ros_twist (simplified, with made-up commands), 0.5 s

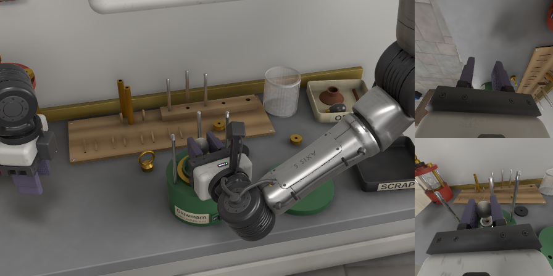R 159 -1 139, 98 21 -2, 21 -98 0, 26. L 151 290 131, 0 0 -100, 96 -29 0, 36. Base. Camera -558 140 786, 74 -16 -65, -21 -98 0

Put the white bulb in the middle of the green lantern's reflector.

right_twist: {linear: {x: 0.000, y: 0.001, z: -0.019}, angular: {x: 0.00, y: 0.00, z: 0.00}}
right_gripper: {position: 0.024}
left_twist: {linear: {x: 0.000, y: 0.000, z: 0.000}, angular: {x: 0.00, y: 0.00, z: 0.00}}
left_gripper: {position: 0.036}
cmd_vel: {linear: {x: 0.000, y: 0.000}, angular: {z: 0.000}}
